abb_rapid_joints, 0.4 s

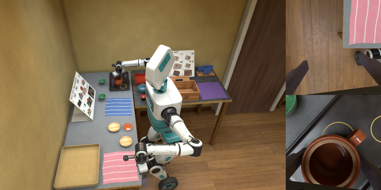R joints 104 104 -113 85 -102 73 49, 290 -709 825, 8 -19 -98, -91 -42 1, 128. L joints 16 107 -6 102 108 -96 10, 341 506 1022, 0 0 -100, 0 -100 0, 128. Torso joints 325. Base. Camera 502 1143 2227, -20 -73 -65, -97 25 0
T_ROB_R: MoveAbsJ [103.7,104.0,-112.7,84.6,-101.9,72.9,48.8], vmax, fine, tool0;
T_ROB_R: g_MoveTo 127.7;
T_ROB_L: MoveAbsJ [15.7,107.0,-5.9,102.1,108.3,-96.4,9.9], vmax, fine, tool0;
T_ROB_L: g_MoveTo 128.0;
Set_torso [325.5];
Set_base [0.0,0.0,0.0];

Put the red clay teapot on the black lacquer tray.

T_ROB_R: MoveAbsJ [103.8,103.9,-112.6,84.6,-101.9,73.1,48.9], vmax, fine, tool0;
T_ROB_R: g_MoveTo 95.7;
Set_base [-0.1,0.1,0.0];
